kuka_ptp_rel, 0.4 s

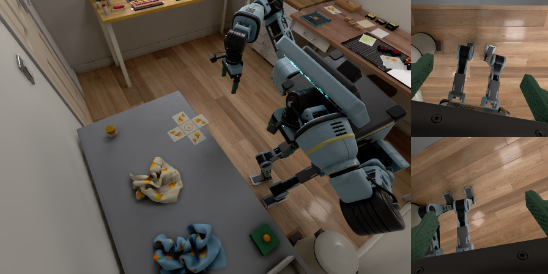R joints 18 129 34 119 130 -83 44, 395 -304 266, 0 0 -100, 0 -100 0, 110. L joints 154 26 -81 111 126 -99 91, 359 69 307, 0 0 -100, 0 -100 0, 110. Torso joints 328. Base. Camera 763 353 930, -21 -50 -84, -95 32 5

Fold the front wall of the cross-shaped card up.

R: PTP_REL {A1 -0.13, A2 0.13, A3 0.05, A4 -0.09, A5 0.03, A6 0.05, A7 -0.01}
L: PTP_REL {A1 -0.06, A2 0.07, A3 -0.02, A4 -0.03, A5 -0.05, A6 -0.01, A7 -0.10}
SET_base({forward 10.0, left -39.2, turn_left 2.90})
